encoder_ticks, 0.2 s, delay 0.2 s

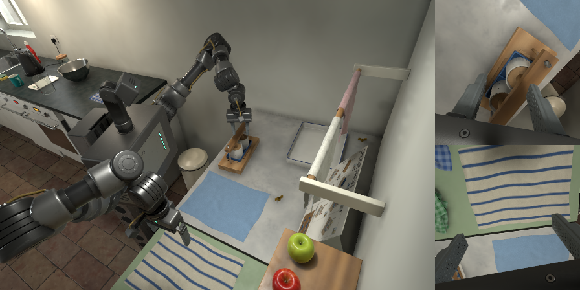R joints 160 46 -127 130 -76 45 85, 360 -331 331, 0 0 -100, -98 18 0, 110. L joints 133 40 -118 125 -73 28 -91, 432 277 233, -1 0 -100, -99 -15 1, 52. Torso joints 671. Base. Camera 710 -655 1026, -30 69 -66, 95 28 -14
3864,2572,599,3528,1184,2559,3010,110,3567,2503,702,3467,1223,2363,1016,52,671,0,0,2048

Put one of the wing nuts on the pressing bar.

3864,2571,599,3526,1183,2560,3009,110,3543,2460,696,3426,1240,2352,1213,52,670,0,0,2048
